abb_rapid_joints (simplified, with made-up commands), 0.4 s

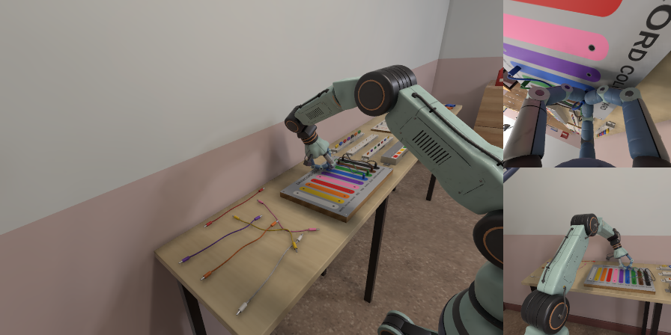R joints 16 35 71 -27 74 17, 504 -270 34, -28 -43 -86, 91 -41 -9, 3, tips 0 -12 133, 5 2 130, -9 6 133. Torso joints 87. Base. Camera 53 584 495, 66 -62 -42, -72 -69 -9
MoveAbsJ [16.0,34.6,70.6,-26.8,73.9,17.3], v10, fine, tool0;
g_MoveTo 3.0;
Set_thumb [0.0,-11.9,132.9];
Set_index [4.8,2.2,129.7];
Set_middle [-9.3,6.3,133.0];
Set_torso [86.9];
Set_base [0.0,0.0,0.0];

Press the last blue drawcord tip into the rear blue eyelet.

g_MoveTo 15.0;
Set_thumb [0.0,-18.9,133.0];
Set_index [12.2,6.1,130.7];
Set_middle [-15.0,9.3,133.2];
Set_base [-0.1,0.1,0.0];
